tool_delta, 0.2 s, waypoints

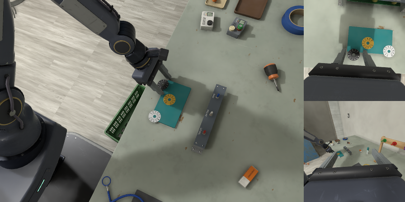R -243 340 -178, 83 15 54, 55 -3 -83, 110. L -22 660 325, 45 87 -20, -41 1 -91, 54. Camera 677, -9 93 37, 100 9 0

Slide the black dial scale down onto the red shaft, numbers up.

R500500500500500500500 L499500500500500500482
